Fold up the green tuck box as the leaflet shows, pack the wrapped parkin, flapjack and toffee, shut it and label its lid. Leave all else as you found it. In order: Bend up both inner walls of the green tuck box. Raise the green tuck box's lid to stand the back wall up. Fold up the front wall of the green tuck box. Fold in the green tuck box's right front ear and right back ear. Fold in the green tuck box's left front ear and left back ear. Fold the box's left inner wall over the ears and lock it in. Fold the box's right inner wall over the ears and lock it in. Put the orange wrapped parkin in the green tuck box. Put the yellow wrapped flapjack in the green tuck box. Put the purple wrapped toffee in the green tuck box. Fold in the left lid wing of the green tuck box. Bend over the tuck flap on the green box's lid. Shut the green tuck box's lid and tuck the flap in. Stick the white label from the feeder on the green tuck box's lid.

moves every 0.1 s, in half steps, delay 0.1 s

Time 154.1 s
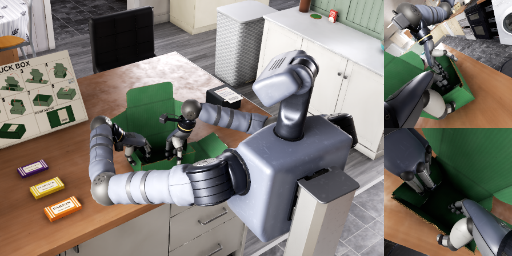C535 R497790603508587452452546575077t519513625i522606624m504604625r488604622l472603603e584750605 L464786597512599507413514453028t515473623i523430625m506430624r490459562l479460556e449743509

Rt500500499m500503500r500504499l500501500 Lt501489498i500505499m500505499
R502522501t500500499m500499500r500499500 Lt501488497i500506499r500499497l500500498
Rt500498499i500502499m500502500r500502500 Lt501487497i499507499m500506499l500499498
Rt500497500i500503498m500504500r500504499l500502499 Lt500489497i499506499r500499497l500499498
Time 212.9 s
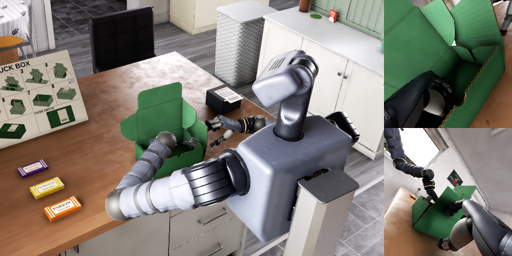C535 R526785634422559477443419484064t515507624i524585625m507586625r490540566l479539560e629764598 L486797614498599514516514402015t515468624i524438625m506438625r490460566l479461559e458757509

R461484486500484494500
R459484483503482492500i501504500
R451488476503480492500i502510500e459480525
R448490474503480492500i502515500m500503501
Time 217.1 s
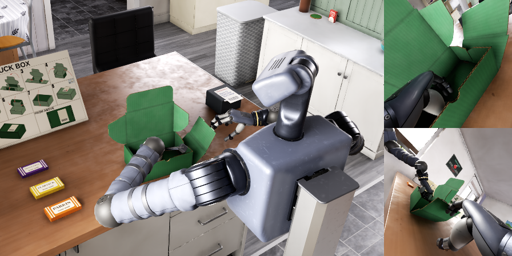C535 R539780638431572494428431494064t515507624i524586625m506587625r490540566l479539560e650755596 L478797605498599514512514402015t514468624i524438625m506438625r490460566l479461559e452754500

Lt504502501
hold
Lt505502501
hold
R489498500500496500500
R481490495500490500500
R474488490498488499500
R469490491498488499500
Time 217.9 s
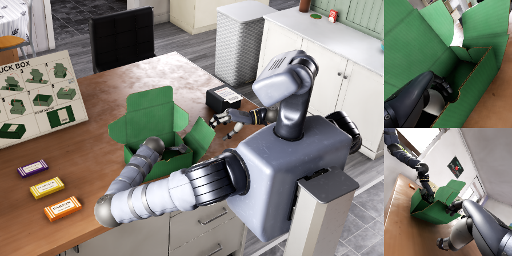C535 R536778636431572490429431490064t515507624i524586625m506587625r490540566l479539560e647755598 L478797605498599514512514402016t514469624i524438625m506438625r490460566l479461559e452754500

R467494492499488502500 Lt505502502
R467498492499488504500
R467504492499490504500
R465508490499492502500e471506509
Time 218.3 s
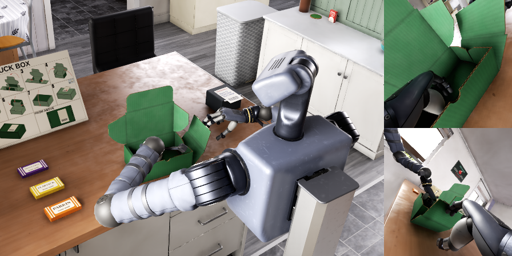C535 R530777633431570483431429484064t515507624i524586625m506587625r490540566l479539560e640757600 L478796605498599514512514402015t515468625i524438625m506438625r490460566l479461559e452754500

R465510490499492502500e474506507
R469512491499494504500e473510503 Lt505502500
R478512496
hold
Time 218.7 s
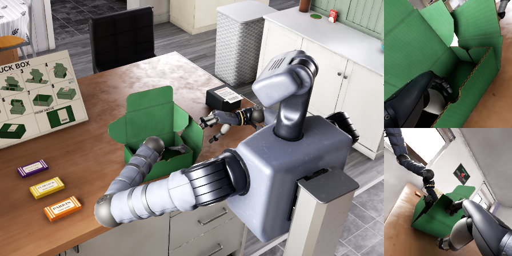C535 R524779630430569480434427481064t515507624i524586625m506587625r490540566l479539560e635758601 L477797605498599514512514402016t515469625i524438625m506438625r490460566l479461559e452754500

Ri500501500
R499502504 Lt505502501
hold
R500494506500498500500
R502482507501496498500
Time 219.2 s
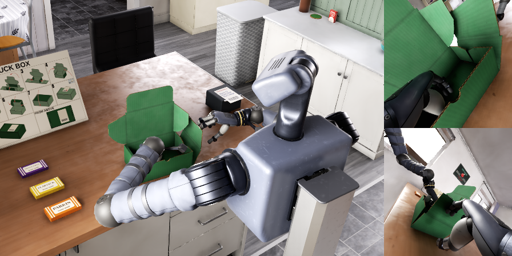C535 R523779630430569480434428481064t515507624i523586626m506587625r490540566l479539560e635758601 L477797605498599514512514402016t515469624i524438625m506438625r490460566l479461559e452754500

R495476507499496497500
R489480500498494499500
R480490497
R477502494499496502500
